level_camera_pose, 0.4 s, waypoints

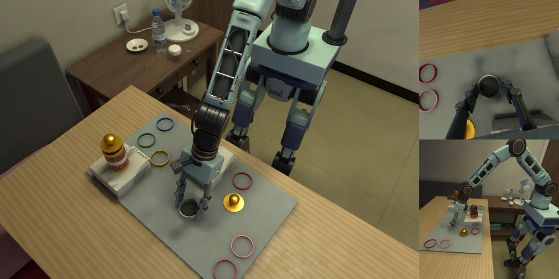R -54 793 403, -22 93 -30, -82 -1 57, 58. Base. Camera 830, 0 78 63, 100 0 0
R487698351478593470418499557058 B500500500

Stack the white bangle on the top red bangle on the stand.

R487692351478593470418499557054
